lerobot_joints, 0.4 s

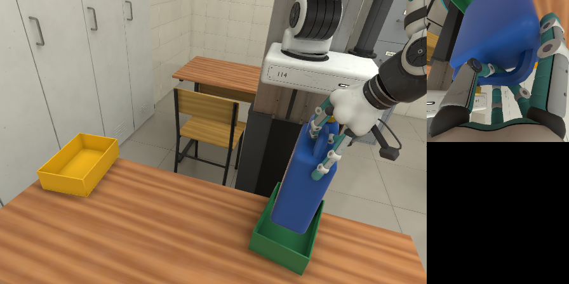R joints -20 21 121 -17 68 129, 391 52 353, -34 -41 -84, -5 -89 46, 0, tips 0 -14 143, 98 -31 141, 6 -3 143, -4 1 144, -92 -29 143. Torso joints 835. Camera 939 -54 649, -81 -18 -56, -28 96 9
{"j1.pos": -20.3, "j2.pos": 20.8, "j3.pos": 121.1, "j4.pos": -16.8, "j5.pos": 67.7, "j6.pos": 128.8, "grip.pos": 0, "thumb_x.pos": 0.0, "thumb_y.pos": -13.6, "thumb_z.pos": 143.1, "index_x.pos": 97.6, "index_y.pos": -31.2, "index_z.pos": 140.7, "middle_x.pos": 5.7, "middle_y.pos": -3.4, "middle_z.pos": 142.6, "ring_x.pos": -4.2, "ring_y.pos": 0.7, "ring_z.pos": 144.0, "little_x.pos": -92.3, "little_y.pos": -29.2, "little_z.pos": 143.5, "t1.pos": 834.6}

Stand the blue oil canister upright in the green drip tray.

{"j1.pos": -20.2, "j2.pos": 20.1, "j3.pos": 121.1, "j4.pos": -12.7, "j5.pos": 69.4, "j6.pos": 132.3, "grip.pos": 12, "thumb_x.pos": 0.0, "thumb_y.pos": 10.8, "thumb_z.pos": 124.7, "index_x.pos": 91.6, "index_y.pos": -29.8, "index_z.pos": 144.2, "middle_x.pos": -12.8, "middle_y.pos": -17.1, "middle_z.pos": 124.4, "ring_x.pos": 12.7, "ring_y.pos": -17.6, "ring_z.pos": 123.7, "little_x.pos": -90.5, "little_y.pos": -29.5, "little_z.pos": 144.5, "t1.pos": 835.5}
